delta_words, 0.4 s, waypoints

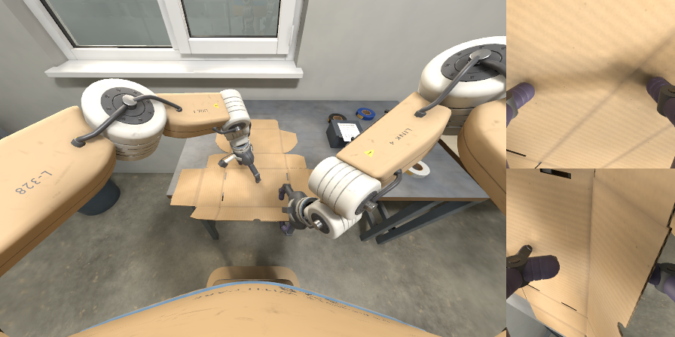R 85 490 226, -25 86 44, -1 45 -89, 51, tips 0 -31 130, 0 36 133. L -18 519 393, 13 99 10, -61 0 79, 93, tips 0 55 146, 0 -55 146. Base. Head 0 52. Camera 537, 0 79 61, 100 0 0

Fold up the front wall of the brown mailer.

R up 20 away 73 tipnear 12 close 16i500490496 L down 9 near 1 tipaway 1 tipleft 1 open 1t500500500i500501502 B500500500 E500499
